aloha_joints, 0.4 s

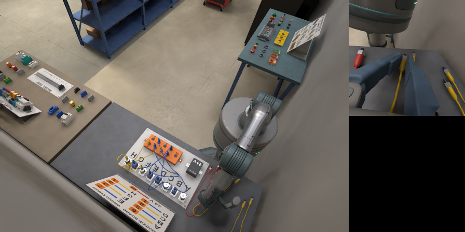R joints 50 75 97 19 72 0, 273 -172 41, -31 84 -44, 93 37 5, 13. Torso joints 400. Base. Camera 493 -655 1254, -52 18 -84, 25 97 5
[0.873, 1.301, 1.697, 0.326, 1.252, -0.008, 0.15, 0.400, 0.000, 0.000, 0.000]

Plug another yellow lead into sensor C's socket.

[0.872, 1.274, 1.716, 0.325, 1.264, -0.004, 0.00, 0.400, 0.000, 0.000, 0.000]
